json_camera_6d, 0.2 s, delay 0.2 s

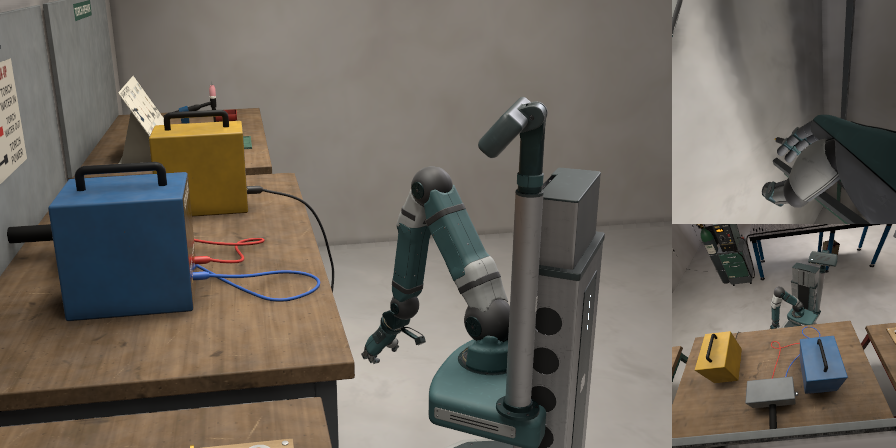R 140 370 2198, 25 44 86, -88 47 2, 42, tips 15 19 124, 21 75 126, 4 75 125. Base. Camera 1507, -3 -95 -32
{"arm": {"position": [0.140, 0.370, 2.198], "rotation": [0.401, 0.762, -0.508, -0.880, 0.475, 0.017], "gripper": 0.042, "thumb": [0.015, 0.019, 0.124], "index": [0.021, 0.075, 0.126], "middle": [0.004, 0.075, 0.125]}, "base": [0.000, 0.000, 0.000]}

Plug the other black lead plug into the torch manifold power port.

{"arm": {"position": [0.088, 0.403, 2.216], "rotation": [0.361, 0.904, -0.229, -0.931, 0.362, -0.041], "gripper": 0.042, "thumb": [0.015, 0.019, 0.124], "index": [0.021, 0.075, 0.126], "middle": [0.004, 0.075, 0.125]}, "base": [0.000, 0.000, 0.000]}
